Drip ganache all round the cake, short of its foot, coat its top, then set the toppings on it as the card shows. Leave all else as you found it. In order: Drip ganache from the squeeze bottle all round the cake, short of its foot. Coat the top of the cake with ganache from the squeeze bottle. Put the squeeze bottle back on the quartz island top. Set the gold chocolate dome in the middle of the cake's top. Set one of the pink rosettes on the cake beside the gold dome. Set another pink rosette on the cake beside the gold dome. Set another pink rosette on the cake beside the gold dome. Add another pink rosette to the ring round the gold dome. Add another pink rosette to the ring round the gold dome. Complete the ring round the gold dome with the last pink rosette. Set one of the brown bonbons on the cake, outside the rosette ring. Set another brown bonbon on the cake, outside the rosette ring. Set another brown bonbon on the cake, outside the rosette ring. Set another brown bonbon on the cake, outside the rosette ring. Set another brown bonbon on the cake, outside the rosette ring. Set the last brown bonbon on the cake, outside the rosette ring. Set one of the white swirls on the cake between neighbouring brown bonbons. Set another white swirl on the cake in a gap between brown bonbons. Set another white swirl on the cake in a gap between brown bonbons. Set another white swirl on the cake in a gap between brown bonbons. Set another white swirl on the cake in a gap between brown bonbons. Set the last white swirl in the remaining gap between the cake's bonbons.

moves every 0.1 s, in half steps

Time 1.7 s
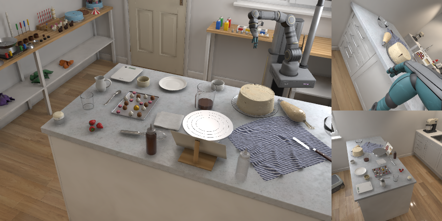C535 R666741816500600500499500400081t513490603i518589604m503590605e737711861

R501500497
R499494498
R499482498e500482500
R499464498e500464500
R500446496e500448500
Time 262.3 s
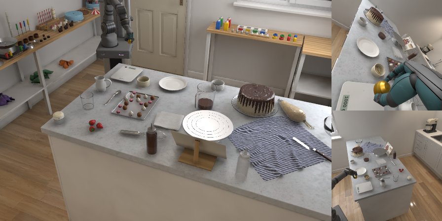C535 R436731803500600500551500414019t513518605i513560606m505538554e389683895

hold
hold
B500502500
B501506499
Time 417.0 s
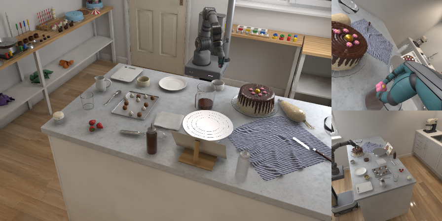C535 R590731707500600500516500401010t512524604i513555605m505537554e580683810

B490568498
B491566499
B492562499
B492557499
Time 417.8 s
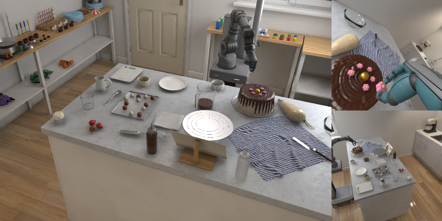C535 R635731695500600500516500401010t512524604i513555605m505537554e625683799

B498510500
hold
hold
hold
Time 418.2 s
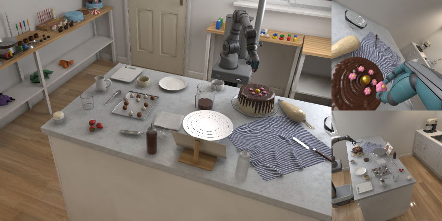C535 R637731695500600500515500401010t512524604i513555605m505537554e627683798

hold
hold
hold
R510518498497490499500
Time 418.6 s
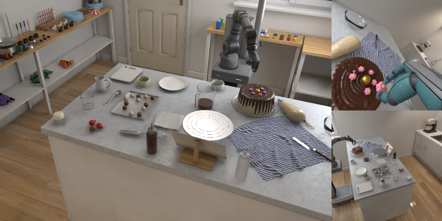C535 R637731695500600500516500401010t512524604i513555605m505537554e627683798

R524540494495476498500
R532570492490458498500
R531590491487446495500
R522610495487450495500
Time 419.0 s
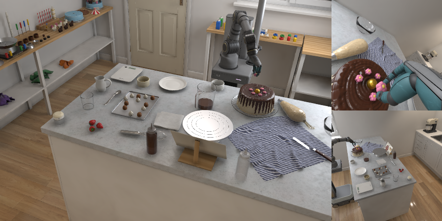C535 R642740694501600497533497406010t512524604i513555605m505537554e627684796

R511618495489462496500
R504606498492476497500
R500584500
R498552501
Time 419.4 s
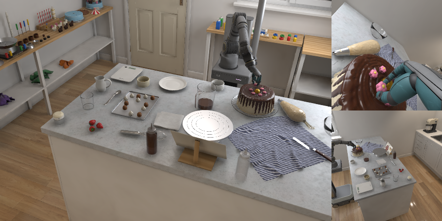C535 R643757693504600493548491413010t512524604i513555605m505537554e626685791

hold
hold
hold
hold
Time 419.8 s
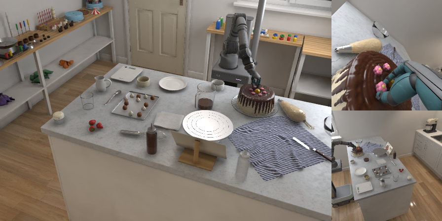C535 R643760693505600492549491413010t512524604i513555605m505537554e625686790

R498500501t501506499i501494499
R498502501t500502500i500498500
Rt500499500i500501500
R498500501t500499500
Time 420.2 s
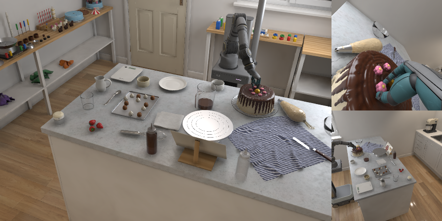C535 R643760693505600492549491413011t512523605i512556606m505537554e625686790

R498488501t500498500i500502500
R497472499t500498500i500502500
R491446500t500497500i500503500
R481428502500502500500i500503500m500500502
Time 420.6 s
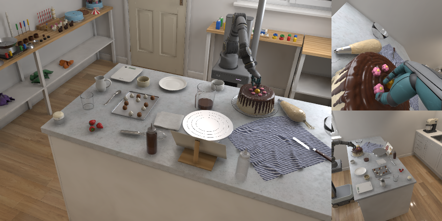C535 R643757693505600492549491413014t512521605i513558606m505537554e625685791

R450420505500510500500m500500505
R418424508503520501500t501499500m500500505
R389436512503530501500m500500505
R375446514503538501500m500500504
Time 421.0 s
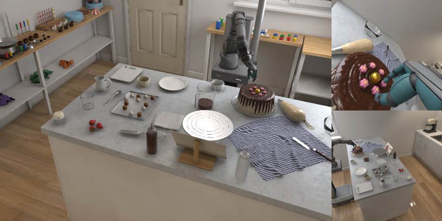C535 R633745694504600492542492410017t513519605i513560606m505537559e624684796

R367456516503544501500
R364462515505548502500
R362468515505554502500m500500501
R362472515505556502500
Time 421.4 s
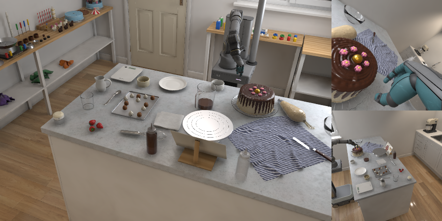C535 R613739696501600494519494402017t513519605i513561606m505537562e622683799

R362474515504558500500
R360476514504558500500
R360480514504558500500
R360482514504556500500
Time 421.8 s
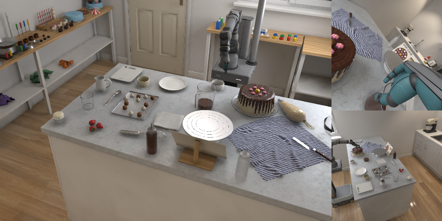C535 R591735698500600496487496401017t513519605i513561606m505536562e620683799

R360482514504554500500
R362482515504550500500
R367486516504544498500e486518454
R379488514504536498500
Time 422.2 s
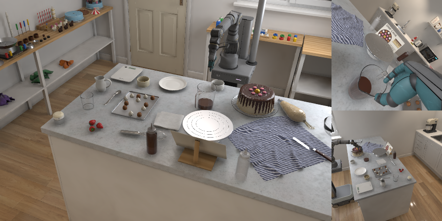C535 R570733701500600499461499408017t513519605i513561606m505536562e618685794

R400490512502526499500
R424492507501518502500
R451496504
R475498502
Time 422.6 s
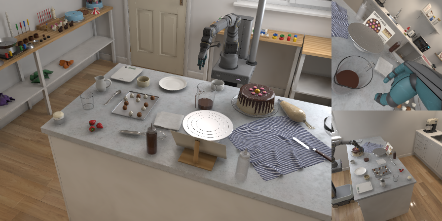C535 R556731702500600500450500414017t513519605i513561606m505536562e615687788

R488498503500502500500
hold
hold
R499500498
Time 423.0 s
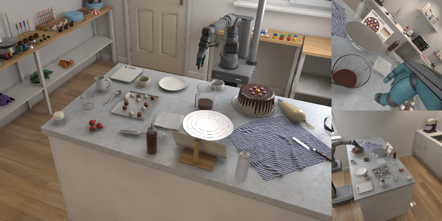C535 R555731703500600500449500414017t513519605i513561606m505536562e615687788

hold
B500499500
B501494500
B503483501
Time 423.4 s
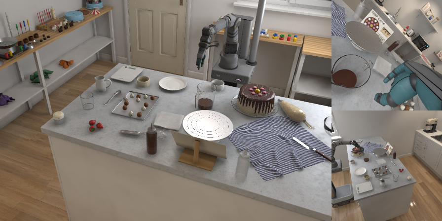C535 R555731703500600500449500414017t513519605i513561606m505536562e614688788

B506470501
B508458501
B509449501
B510442502
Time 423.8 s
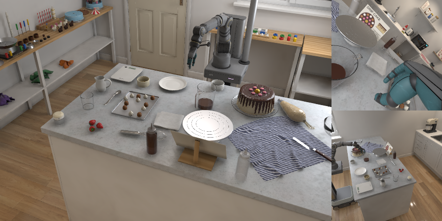C535 R538731706500600500449500414017t513519605i513561606m505536562e598688791

B511437502
B512435502
B512437502
B511441502
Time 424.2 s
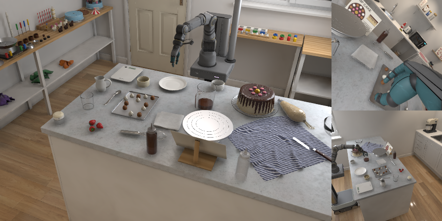C535 R512731711500600500450500414017t513519605i513561606m505536562e571688797

B509447502
B508455502
B506465501
B504477501
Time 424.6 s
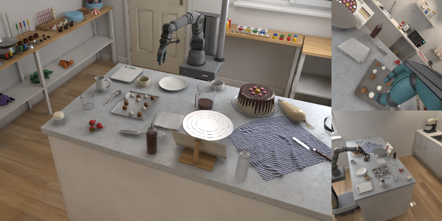C535 R493731715500600500450500413017t513519605i513561606m505536562e552688801

B502490500
hold
hold
hold
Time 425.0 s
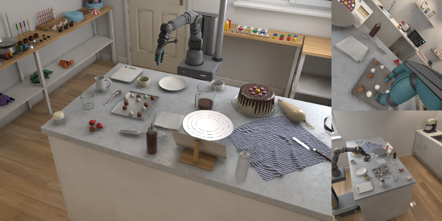C535 R491731715500600500450500413017t513519605i513561606m505536562e549688802

hold
R486516489t500499500i500501500
R476534476t500496500i500503500
R462562460
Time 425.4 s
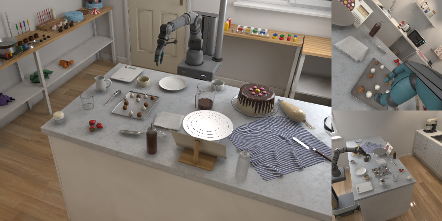C535 R490733714500600500450500413018t513518605i513562606m505536562e549689800

R455584452500502500500
R454604450t500499500
R455618454
R461626461500502500500
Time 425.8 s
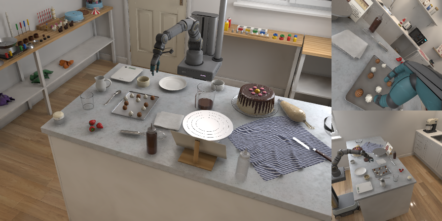C535 R483747707500600500450500414022t513515605i513563606m505537562e544696791

R466630469
R476630476
R484626483498502501500
R489608490
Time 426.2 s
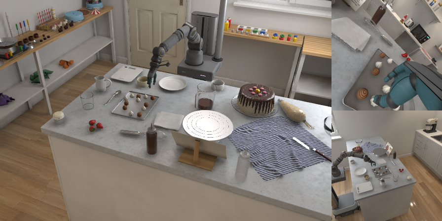C535 R479768702500600500449501414022t513515605i513563606m505537562e539703784

R493584494
R497554499
hold
hold
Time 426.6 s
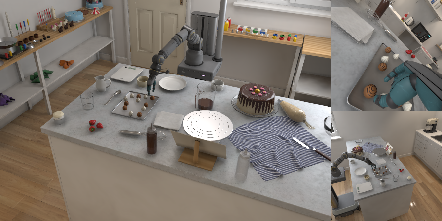C535 R478779702500600500448500414022t513515605i513563606m505537562e537707782

hold
hold
hold
R504524498
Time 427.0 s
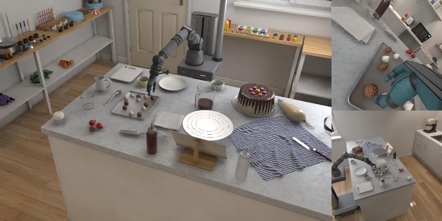C535 R478779702500600500448500414022t513515605i513563606m505537562e537707782

R509546496
R509556496
R505546498
R502530499
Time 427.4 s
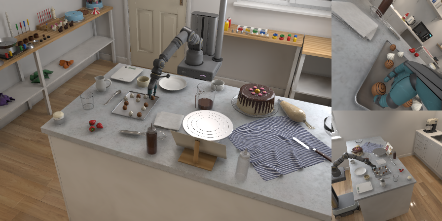C535 R479786701500600500448500414022t513515605i513563606m505537562e537709781

hold
hold
hold
hold
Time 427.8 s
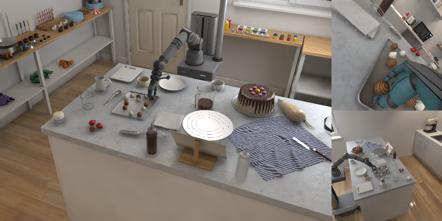C535 R479788701500600500448500414022t513515605i513563606m505537562e536710780

Rt500503500i500495499
Rt500506500i500493499
hold
Rt500505500i500495500
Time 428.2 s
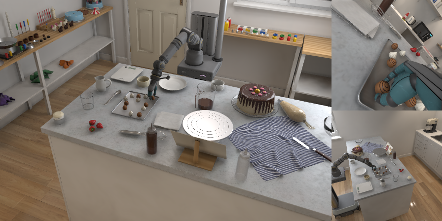C535 R479788701500600500448500414015t513519605i513558605m505537562e536710780

Rt500500499i500500501
Rt500504499i500496499m500500499
Rt500506498i501494498m500500497
Rt500506499
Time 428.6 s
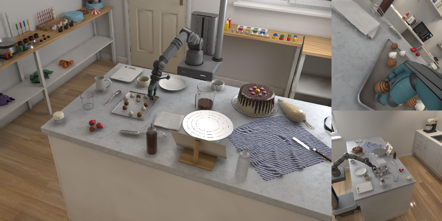C535 R479788701500600500448500414014t513520604i513557605m505537561e536710780

Rt501507499i501494499m500500497
Rm500500497
hold
Rt500506499i501493499m500500497
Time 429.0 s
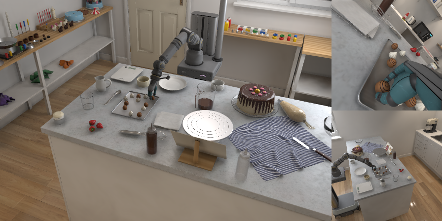C535 R479788701500600500448500414013t513522604i513557605m505537557e536710780

hold
R498496501
R498478501m500501498
R501454502
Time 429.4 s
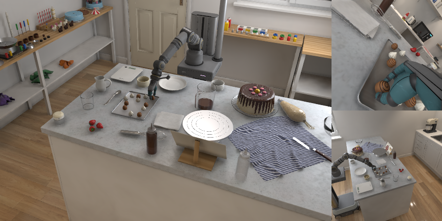C535 R479787701500600500448500414013t513521604i513556605m505537555e536709780

R507420501
R516396502500498500500
R538384503500492500500
R560384506500486500500
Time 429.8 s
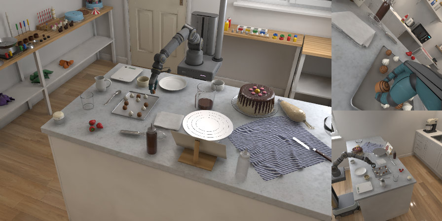C535 R481774701500600500449500414013t513521604i513556605m505538554e540704783

R580392508500482500500e549444542
R596402510502478499500
R608414511502474499500
R616422510502472499500
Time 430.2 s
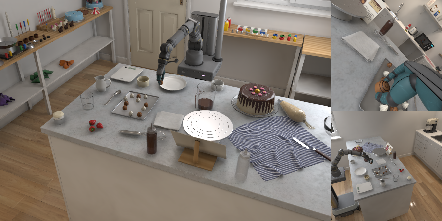C535 R495758702500600500459500409013t513521604i513556605m505538554e547695790

R621430512500470500500
R626436512500468500500
R628442511499466498500
R628446513501466497500
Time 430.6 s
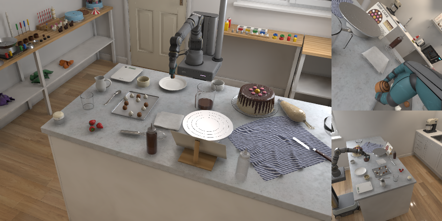C535 R515747704499600499475499403013t513521604i513556605m505538554e553688799

R630452512502466499500
R632454511502466499500
R632458511500468500500
R633460513500468500500
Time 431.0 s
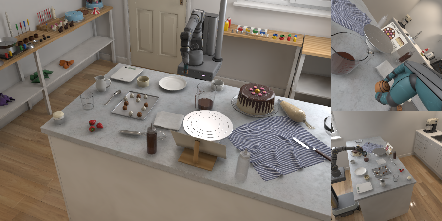C535 R535740706500600500493500400013t513521604i513556605m505538554e556685807

R635462512500470500500
R635464512502472499500
R632468511501474497500
R625472510501478497500
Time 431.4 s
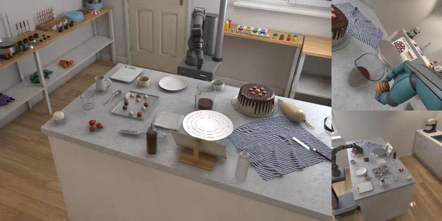C535 R556734707500600500509500400013t513521604i513556605m505538554e559683811

R607476509499482498500
R585482508500488500500
R553488505
R528494503
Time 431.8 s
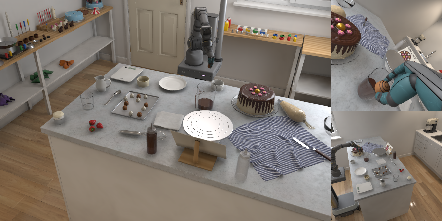C535 R571731709500600500516500401013t513521604i513556605m505538554e561683812

hold
hold
hold
Rt501506499i500494498
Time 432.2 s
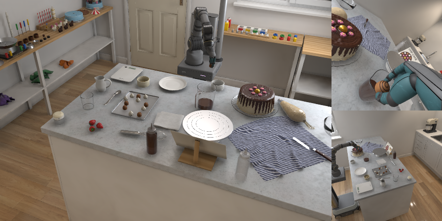C535 R573731709500600500517500401013t513521604i513556605m505538554e561683812

B500501500
B499507500
B497517500
B495530500
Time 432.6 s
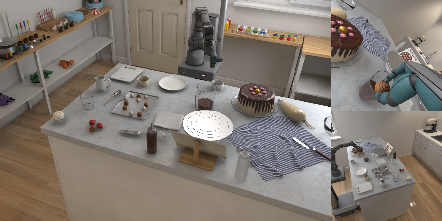C535 R575731708500600500517500401013t513521604i512556605m505538554e564683812

B493542500
B491552499
B489558499
B489563499
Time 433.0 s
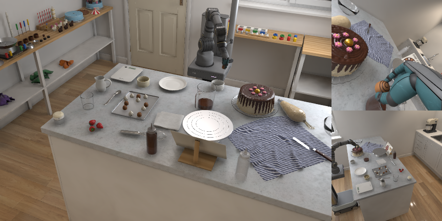C535 R596731704500600500517500401013t513521604i512556605m505538554e584683807

B489565500
B489564500
B489560499
B491553499
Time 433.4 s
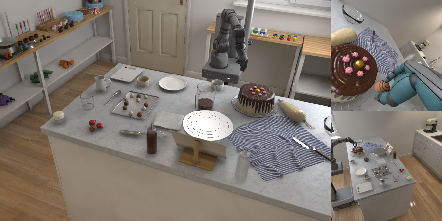C535 R623731698500600500516500401013t513521604i512556605m505538554e611683802

B492545500
B494535500
B496523500
B498510500
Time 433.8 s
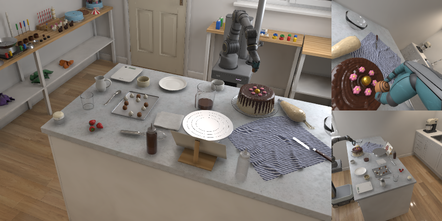C535 R639731695500600500516500401013t513521604i512556605m505538554e627683798

hold
hold
hold
hold
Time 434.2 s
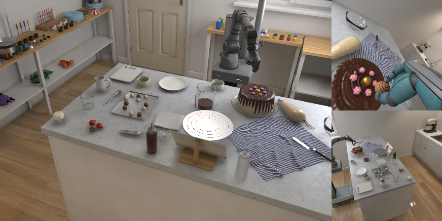C535 R638731695500600500516500401013t513521604i512556605m505538554e627683798

hold
hold
R482508495500502500500
R468520488500506500500
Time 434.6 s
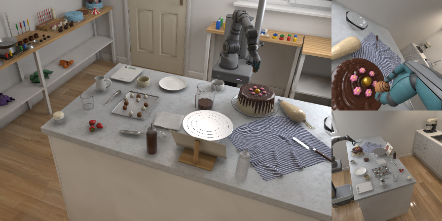C535 R638731695500600500516500401013t513521604i512556605m505538554e627683798

R450542481500512500500
R439562477500518500500
R439584477500520500500t499506499
R448598482499520498500
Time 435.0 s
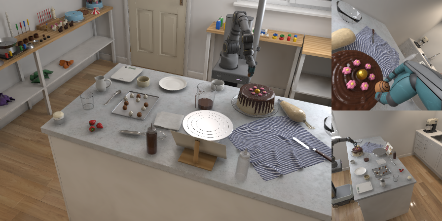C535 R630739691500600500509500400013t513521604i512556605m505538554e627684795

R464604488500514500500
R480598494
R490582498500504500500
R496562502
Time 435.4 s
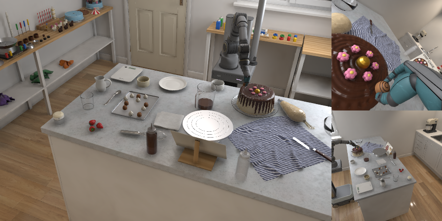C535 R626755690500600500502500400013t512521604i512556605m505538554e627686791

R498538501
hold
hold
hold
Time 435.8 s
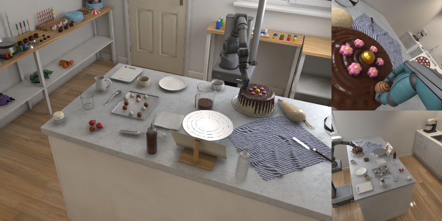C535 R626760690500600500502500400013t512521604i512556605m505538554e627686789

hold
R498500501t500505499i501496499
R498502501t500502500i500498500
Rt500499500i500501500
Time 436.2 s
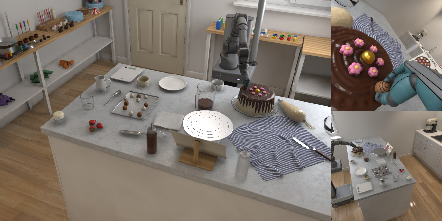C535 R626760690500600500502500400014t512521605i513556605m505538554e627686789

R498498501t500498500i500501500
R497486499t500498500i500502500
R496468500t500498500i500502500
R489442500t500497500i500503500
